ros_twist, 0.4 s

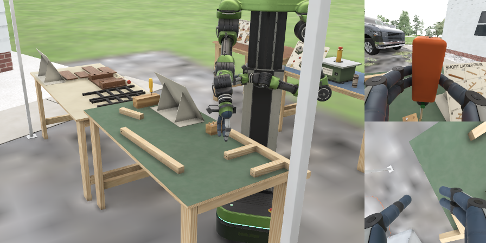R 848 -117 1082, 13 0 -99, -91 -40 -12, 49, tips 0 -34 145, 12 33 147, -12 33 146. L 145 -217 1130, 39 -92 -6, -92 -39 1, 35, tips 0 27 145, 12 -26 146, -12 -25 146. Base. Camera 2466 94 1815, -90 -22 -38, -24 97 0

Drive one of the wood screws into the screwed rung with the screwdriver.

right_twist: {linear: {x: -0.004, y: -0.008, z: 0.002}, angular: {x: 0.01, y: 0.00, z: 0.00}}
right_gripper: {position: 0.049}
right_thumb: {thumb_x: 0.000, thumb_y: 0.000, thumb_z: 0.000}
right_index: {index_x: 0.000, index_y: 0.000, index_z: 0.000}
right_middle: {middle_x: 0.000, middle_y: 0.000, middle_z: 0.000}
left_twist: {linear: {x: -0.004, y: -0.008, z: -0.001}, angular: {x: 0.01, y: 0.00, z: 0.00}}
left_gripper: {position: 0.020}
left_thumb: {thumb_x: 0.000, thumb_y: 0.000, thumb_z: 0.000}
left_index: {index_x: 0.000, index_y: 0.000, index_z: 0.000}
left_middle: {middle_x: 0.000, middle_y: 0.000, middle_z: 0.000}
cmd_vel: {linear: {x: 0.036, y: 0.044}, angular: {z: 0.023}}
